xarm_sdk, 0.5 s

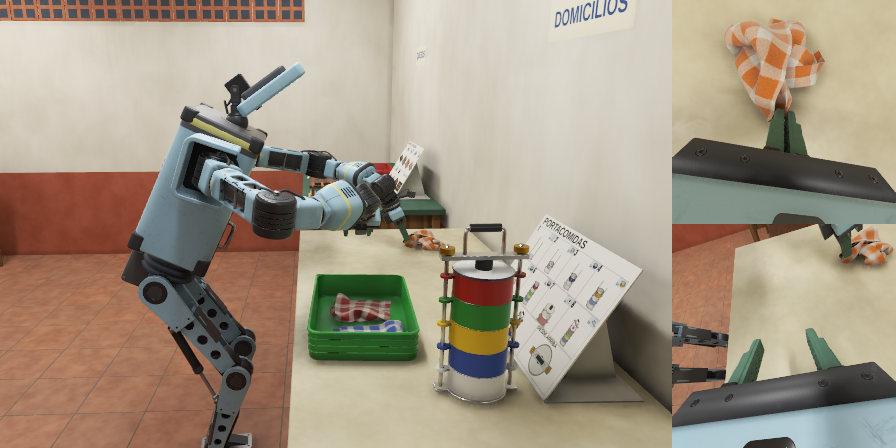R 474 -177 147, 2 77 -64, 100 -3 0, 60. L 690 97 46, 43 -1 -90, -3 -100 0, 3. Base. Camera 264 -1730 580, 9 96 -25, 100 -9 0
right.set_servo_cartesian([473.8, -177.1, 146.5, -179.7, -50.4, 88.2])
right.set_gripper_position(460)
left.set_servo_cartesian([690.3, 96.9, 45.9, 179.9, -25.5, -1.6])
left.set_gripper_position(26)
base.move(0.0, 0.0, 0.0)

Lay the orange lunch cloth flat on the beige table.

right.set_servo_cartesian([473.8, -177.0, 146.3, -179.7, -50.4, 88.2])
left.set_servo_cartesian([680.7, 98.2, 102.3, 179.9, -25.5, -7.3])
left.set_gripper_position(41)
base.move(0.0, 0.1, 0.0)
